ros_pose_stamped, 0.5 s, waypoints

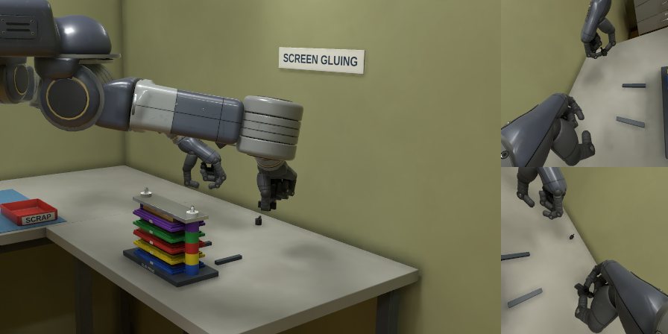R 560 -111 120, 1 0 -100, 82 57 0, 5, tips 18 33 106, 18 60 108, 6 45 63, -10 43 56, -22 42 51. L 537 118 125, -1 0 -100, -71 70 0, 11, tips 17 -28 106, 18 -65 107, 6 -43 74, -10 -41 65, -21 -39 59. Base. Camera -307 -1133 500, 61 77 -20, 79 -62 2
right_pose: {position: {x: 0.5598, y: -0.1112, z: 0.1202}, orientation: {x: 0.463, y: 0.886, z: 0.001, w: 0.003}}
right_gripper: {position: 0.0050}
right_thumb: {thumb_x: 0.0181, thumb_y: 0.0327, thumb_z: 0.1061}
right_index: {index_x: 0.0183, index_y: 0.0600, index_z: 0.1079}
right_middle: {middle_x: 0.0063, middle_y: 0.0454, middle_z: 0.0632}
right_ring: {ring_x: -0.0101, ring_y: 0.0433, ring_z: 0.0557}
right_little: {little_x: -0.0223, little_y: 0.0418, little_z: 0.0506}
left_pose: {position: {x: 0.5374, y: 0.1176, z: 0.1245}, orientation: {x: 0.387, y: -0.922, z: 0.000, w: 0.005}}
left_gripper: {position: 0.0115}
left_thumb: {thumb_x: 0.0170, thumb_y: -0.0279, thumb_z: 0.1058}
left_index: {index_x: 0.0176, index_y: -0.0653, index_z: 0.1069}
left_middle: {middle_x: 0.0064, middle_y: -0.0434, middle_z: 0.0736}
left_ring: {ring_x: -0.0099, ring_y: -0.0405, ring_z: 0.0655}
left_little: {little_x: -0.0214, little_y: -0.0391, little_z: 0.0595}
base: {forward: 0.0000, left: 0.0000, turn_left: 0.000}

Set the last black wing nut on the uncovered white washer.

right_pose: {position: {x: 0.4536, y: -0.1168, z: 0.1802}, orientation: {x: 0.339, y: 0.941, z: 0.000, w: -0.002}}
right_gripper: {position: 0.0000}
right_thumb: {thumb_x: 0.0189, thumb_y: 0.0411, thumb_z: 0.1022}
right_index: {index_x: 0.0201, index_y: 0.0505, index_z: 0.1028}
right_middle: {middle_x: 0.0064, middle_y: 0.0444, middle_z: 0.0640}
right_ring: {ring_x: -0.0104, ring_y: 0.0427, ring_z: 0.0564}
right_little: {little_x: -0.0220, little_y: 0.0418, little_z: 0.0505}
left_pose: {position: {x: 0.6435, y: 0.1232, z: 0.0845}, orientation: {x: 0.470, y: -0.883, z: 0.001, w: 0.000}}
left_gripper: {position: 0.0127}
left_thumb: {thumb_x: 0.0170, thumb_y: -0.0273, thumb_z: 0.1064}
left_index: {index_x: 0.0169, index_y: -0.0671, index_z: 0.1075}
left_middle: {middle_x: 0.0064, middle_y: -0.0432, middle_z: 0.0730}
left_ring: {ring_x: -0.0100, ring_y: -0.0405, ring_z: 0.0653}
left_little: {little_x: -0.0211, little_y: -0.0392, little_z: 0.0598}
base: {forward: 0.0001, left: 0.0000, turn_left: 0.000}
